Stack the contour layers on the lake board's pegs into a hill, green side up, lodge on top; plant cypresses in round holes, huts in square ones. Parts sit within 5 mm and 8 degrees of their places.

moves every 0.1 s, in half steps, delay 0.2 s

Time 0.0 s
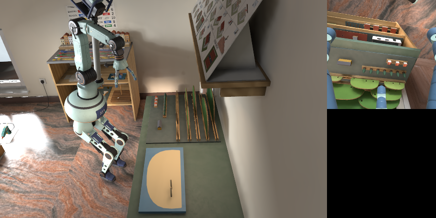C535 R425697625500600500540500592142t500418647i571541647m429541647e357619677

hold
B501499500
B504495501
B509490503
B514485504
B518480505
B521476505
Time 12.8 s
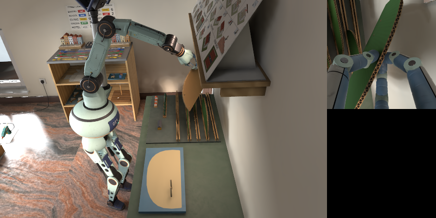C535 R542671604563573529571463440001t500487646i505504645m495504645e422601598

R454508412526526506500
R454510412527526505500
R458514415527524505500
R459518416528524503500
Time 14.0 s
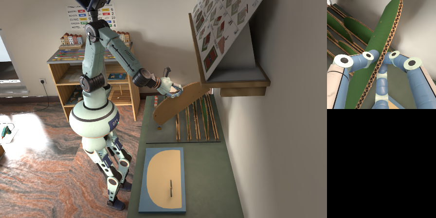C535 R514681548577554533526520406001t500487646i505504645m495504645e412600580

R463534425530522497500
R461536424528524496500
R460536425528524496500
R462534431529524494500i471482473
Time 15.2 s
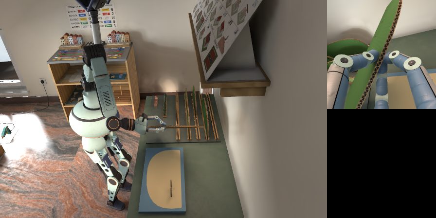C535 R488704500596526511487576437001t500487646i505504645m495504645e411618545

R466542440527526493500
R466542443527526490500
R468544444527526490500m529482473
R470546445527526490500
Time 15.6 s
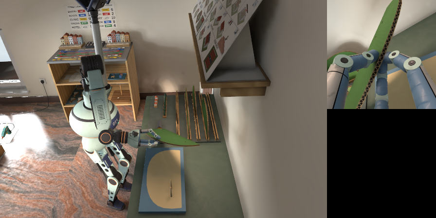C535 R480713485598518497482588457001t500487646i505504645m495504645e409628535

R472548449527526490500
R473550451526528492500
R475550455526528492500
R477550461525526489500
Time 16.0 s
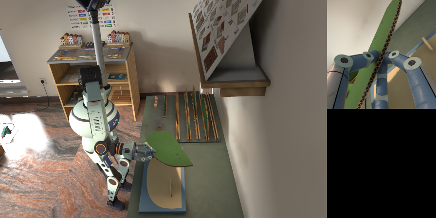C535 R474724473597513481483596479001t500487646i505504645m495504645e407638527

R482550468524526491500
R486548473524524491500
R491536483517518494500
R494524490511512497500
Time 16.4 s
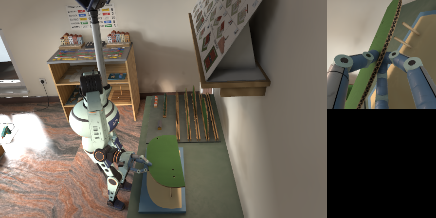C535 R469735464593511465488599501001t500487646i505504645m495504645e406647522

R498512496505506499500
hold
R500500500501502498500
R500498500
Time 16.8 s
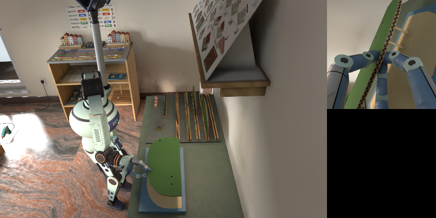C535 R468739462591512459491599509001t500487646i505504645m495504645e407651521

hold
hold
hold
R498506499497500498500
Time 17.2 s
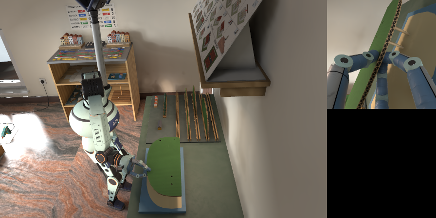C535 R468739462590511458492599509001t500487646i505504645m495504645e408651521

R496514500496500495500
R494518499495500492500
R494520499493500491500
R496516500494500494500
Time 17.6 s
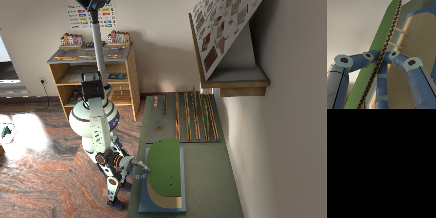C535 R467741462590508458494600507001t500487646i505504645m495504645e408653520

R500510500
R503508499
hold
R497504501
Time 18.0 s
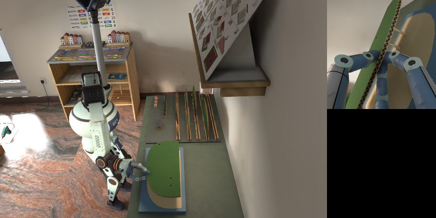C535 R466744462591504458497600504001t500487646i505504645m495504645e407659518

R497504501
R500506500
R503506499
R500504500
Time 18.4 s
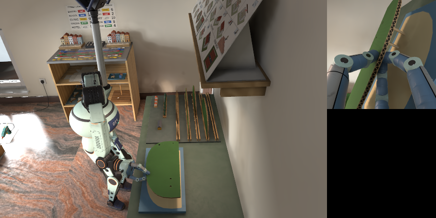C535 R466745462591504458497600504001t500487646i505504645m495504645e407660517

R497504501
R499506502
R500506500
R501506498
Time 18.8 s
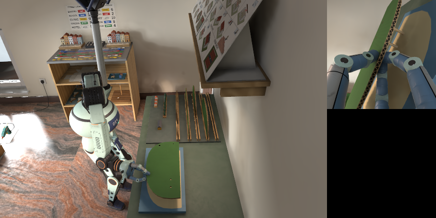C535 R466746462591504458497600504001t500487646i505504645m495504645e407661517

R501508498
R500508500
R499508502
R500508500
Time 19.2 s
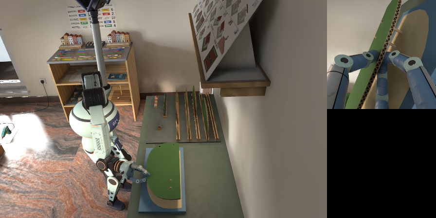C535 R466748462591504458497600504001t500487646i505504645m495504645e408663517

R501508498
R500508500
R500508500
hold
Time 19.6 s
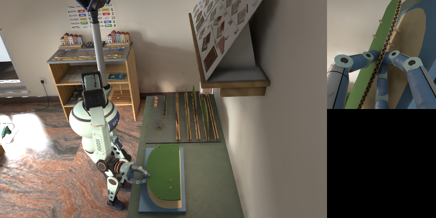C535 R466750462591504458497600504001t500487646i505503645m495504645e408665516

hold
hold
hold
R500500500501498503500t500521488i477486481m523486481
Rt500507497i491495495m508495495
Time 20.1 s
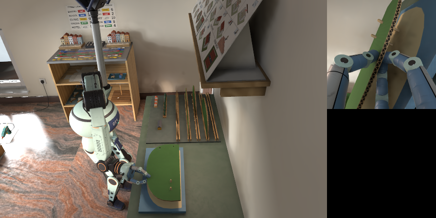C535 R466750462591504458497600504001t500487646i505503645m495504645e408665516

R500498500501496505500t500499500i501500500m499500500
R497498501502494508500t500497500i502502500m497502500
R491496499501492510500t500496499i504502500m496502500
R481496500502490513500t500484499i516509500m482509500
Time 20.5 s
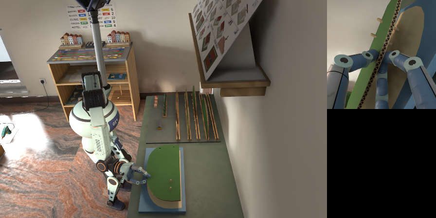C535 R466750462591507460495600504004t500485647i506504646m494505646e407664516

R470494499504488516500t500472499i526515501m468516499
R468490500506484522500t500474500i528516501m470516500
R469480498505482524500t500485500m481510500
R478466498505480526500m493504501
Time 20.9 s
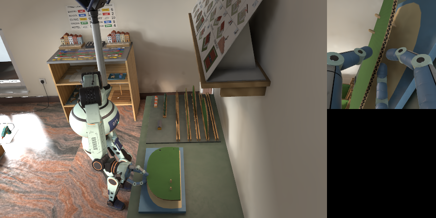C535 R461750462593518468483598506047t500464646i524514647m473516646e401657517

R490456497506478529500
R507450492505480526500
R522452487505482524500
R543464479503488518500
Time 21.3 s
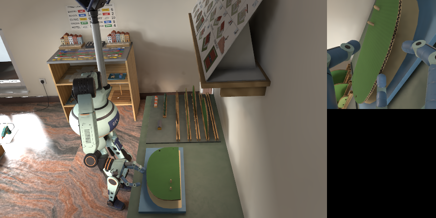C535 R458744462592535481465594506074t500455646i538522647m461523647e398647520

R560476473501494510500
R572484468501496505500
R576490466
R576490466501498503500
